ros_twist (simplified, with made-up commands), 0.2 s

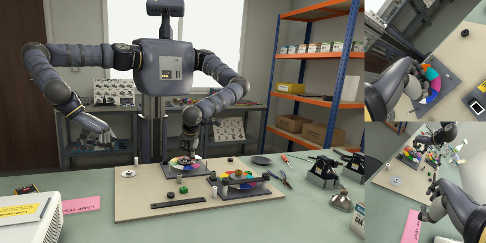R 400 -391 158, 0 0 -100, 34 94 0, 19, tips 17 23 106, 17 71 108, 6 43 74, -10 40 66, -21 39 59. L 392 -24 66, 7 -2 -100, 90 -42 7, 10, tips 17 -29 107, 18 -64 108, 6 -43 69, -10 -41 61, -21 -40 55. Base. Camera 1148 -489 444, -85 47 -24, 47 88 3

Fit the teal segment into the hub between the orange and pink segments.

right_twist: {linear: {x: 0.000, y: 0.000, z: 0.000}, angular: {x: 0.00, y: 0.00, z: 0.00}}
right_gripper: {position: 0.019}
right_thumb: {thumb_x: 0.000, thumb_y: 0.000, thumb_z: 0.000}
right_index: {index_x: 0.000, index_y: 0.000, index_z: 0.000}
right_middle: {middle_x: 0.000, middle_y: 0.000, middle_z: 0.000}
right_ring: {ring_x: 0.000, ring_y: 0.000, ring_z: 0.000}
right_little: {little_x: 0.000, little_y: 0.000, little_z: 0.000}
left_twist: {linear: {x: -0.049, y: 0.018, z: -0.014}, angular: {x: -0.01, y: -0.02, z: -0.45}}
left_gripper: {position: 0.007}
left_thumb: {thumb_x: 0.000, thumb_y: 0.000, thumb_z: 0.000}
left_index: {index_x: 0.000, index_y: 0.000, index_z: 0.000}
left_middle: {middle_x: 0.000, middle_y: 0.000, middle_z: 0.000}
left_ring: {ring_x: 0.000, ring_y: 0.000, ring_z: 0.000}
left_little: {little_x: 0.000, little_y: 0.000, little_z: 0.000}
cmd_vel: {linear: {x: 0.000, y: 0.000}, angular: {z: 0.00}}
